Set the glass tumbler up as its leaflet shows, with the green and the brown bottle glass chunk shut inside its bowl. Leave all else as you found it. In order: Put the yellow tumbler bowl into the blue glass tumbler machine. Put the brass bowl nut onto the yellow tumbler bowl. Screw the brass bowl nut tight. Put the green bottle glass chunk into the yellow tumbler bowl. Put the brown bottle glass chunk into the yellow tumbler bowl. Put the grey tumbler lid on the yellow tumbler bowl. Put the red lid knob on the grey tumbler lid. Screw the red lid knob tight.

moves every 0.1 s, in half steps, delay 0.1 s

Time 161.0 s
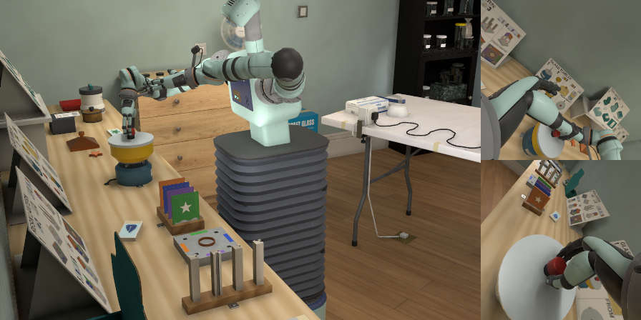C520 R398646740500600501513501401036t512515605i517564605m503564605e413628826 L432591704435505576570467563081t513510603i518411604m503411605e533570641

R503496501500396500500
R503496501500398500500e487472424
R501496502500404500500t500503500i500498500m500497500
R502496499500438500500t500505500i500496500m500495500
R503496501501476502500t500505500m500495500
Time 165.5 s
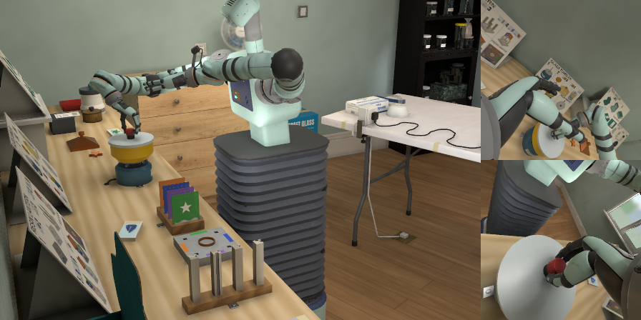C520 R398646740500600499590500456028t512518605i518559605m504559606e409619809 L432591704435505576570467563081t513510603i518411604m503411605e533570641

Rt500501500i499500500m500498499
R501498502500506500500t501509498i499496498m500496498
R501498502500534500500t501516497i499492498m500494498e504520518
R501498502500564500500i500492498
R502498504500588500500m500494498
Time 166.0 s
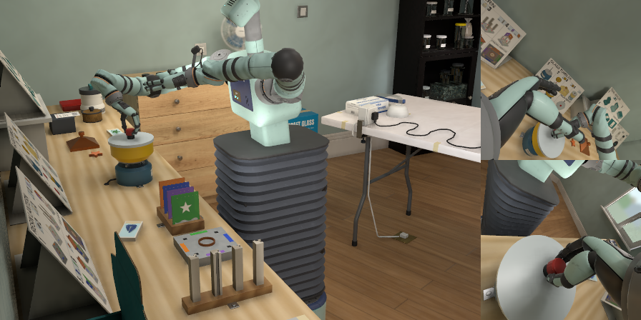C520 R398647740500600500580500440026t512519604i518558605m503557605e410623814 L432591703435505576570467563081t513510603i518411604m503411605e533570641

R502496504500602500500t502515496i500491497m500494498e515532566
R501498502500606500500t502517496i499489497m500493498
R501498502498608501500t503518495i499488497m500492498
R501498502498608501500e507500539
R501498502497606499500
